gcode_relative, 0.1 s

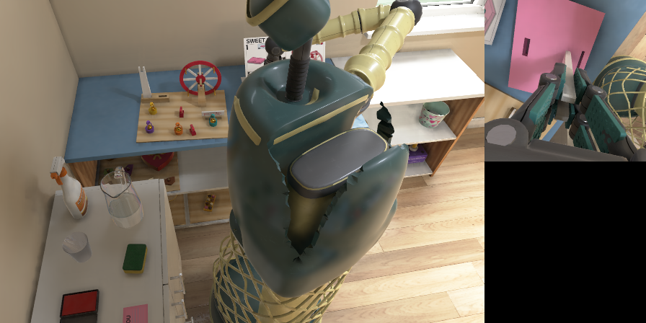R 553 -357 193, 1 -1 -100, -98 18 -1, 11. Base. Camera -452 505 1230, 53 -38 -76, -56 -83 3

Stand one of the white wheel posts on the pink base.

G91 G1 X0.0 Y0.0 Z-0.9 A0.0 B0.0 C0.0 S0.0
